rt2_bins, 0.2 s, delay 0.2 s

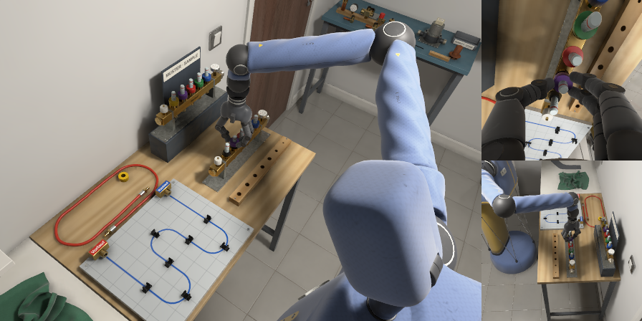R 759 -393 146, -3 0 -100, -85 -53 3, 24, tips 0 -24 175, 15 23 177, -15 23 177. Camera 85 301 1118, 45 -49 -75, -67 -74 9

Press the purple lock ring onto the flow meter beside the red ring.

0 127 128 119 128 128 128 240 128 128 128 128 128 128 128 128 128
